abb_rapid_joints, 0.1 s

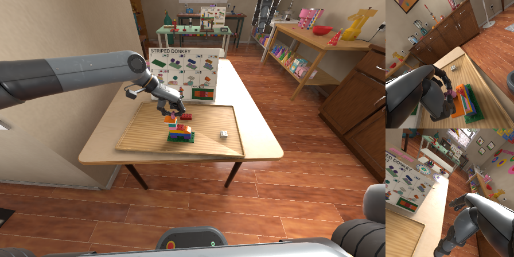R joints 109 65 -66 62 -102 95 -145, 644 -242 1152, 0 0 -100, 95 -30 0, 96, tips 17 -13 122, 29 106 123, 6 107 125, -18 107 121. L joints 93 68 -81 108 127 -52 -36, 535 55 875, 0 -4 -100, -7 100 -4, 3, tips 17 -31 107, 25 -57 108, 6 -45 63, -13 -42 57. Torso joints 469. Base. Camera 130 -4 1224, 68 -3 -73, -5 -100 0
T_ROB_R: MoveAbsJ [108.8,65.3,-65.7,61.9,-101.7,94.7,-144.7], vmax, fine, tool0;
T_ROB_R: g_MoveTo 96.0;
T_ROB_R: Set_thumb [16.9,-12.7,121.9];
T_ROB_R: Set_index [29.1,106.0,123.5];
T_ROB_R: Set_middle [5.6,107.0,124.6];
T_ROB_R: Set_ring [-18.0,106.8,121.1];
T_ROB_L: MoveAbsJ [92.7,68.5,-80.8,108.4,126.7,-52.1,-36.3], vmax, fine, tool0;
T_ROB_L: g_MoveTo 3.4;
T_ROB_L: Set_thumb [16.7,-31.3,106.8];
T_ROB_L: Set_index [24.9,-57.3,108.2];
T_ROB_L: Set_middle [5.6,-45.0,63.4];
T_ROB_L: Set_ring [-13.5,-42.3,57.1];
Set_torso [469.0];
Set_base [0.0,0.0,0.0];

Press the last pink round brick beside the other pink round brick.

T_ROB_R: MoveAbsJ [108.8,65.3,-65.7,61.8,-101.8,94.7,-144.7], vmax, fine, tool0;
T_ROB_R: Set_thumb [16.8,-12.7,121.9];
T_ROB_L: MoveAbsJ [92.2,68.3,-81.0,108.3,126.4,-51.8,-36.5], vmax, fine, tool0;
T_ROB_L: g_MoveTo 0.0;
T_ROB_L: Set_thumb [18.3,-37.3,104.6];
T_ROB_L: Set_index [24.9,-51.4,105.3];
T_ROB_L: Set_middle [5.6,-45.0,63.3];
T_ROB_L: Set_ring [-13.3,-41.6,57.8];
Set_base [-0.2,0.0,0.0];
